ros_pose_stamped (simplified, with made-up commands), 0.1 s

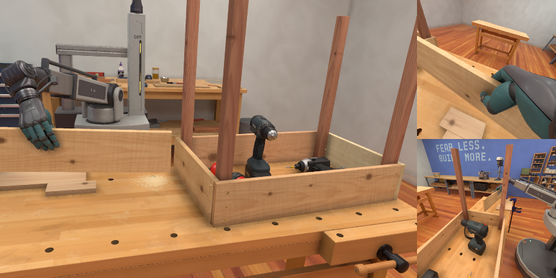R 697 -138 184, -1 43 -90, 100 2 -1, 11, tips 20 47 116, 21 75 124, 4 71 125, -13 68 120, -27 67 108. Camera 1711 -1 508, -91 30 -30, 30 95 7
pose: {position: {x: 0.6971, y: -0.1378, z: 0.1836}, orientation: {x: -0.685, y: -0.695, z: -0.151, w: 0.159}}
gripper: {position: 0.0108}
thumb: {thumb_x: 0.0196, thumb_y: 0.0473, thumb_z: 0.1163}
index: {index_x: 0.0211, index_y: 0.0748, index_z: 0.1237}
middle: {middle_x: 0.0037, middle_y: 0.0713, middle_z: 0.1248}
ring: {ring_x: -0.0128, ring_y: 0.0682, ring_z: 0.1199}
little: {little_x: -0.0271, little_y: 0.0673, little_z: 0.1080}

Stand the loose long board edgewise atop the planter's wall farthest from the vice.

pose: {position: {x: 0.6953, y: -0.1381, z: 0.1864}, orientation: {x: -0.684, y: -0.696, z: -0.151, w: 0.159}}
gripper: {position: 0.0002}
thumb: {thumb_x: 0.0212, thumb_y: 0.0722, thumb_z: 0.0975}
index: {index_x: 0.0212, index_y: 0.0608, index_z: 0.1218}
middle: {middle_x: 0.0043, middle_y: 0.0620, middle_z: 0.1224}
ring: {ring_x: -0.0128, ring_y: 0.0644, ring_z: 0.1194}
little: {little_x: -0.0270, little_y: 0.0671, little_z: 0.1080}
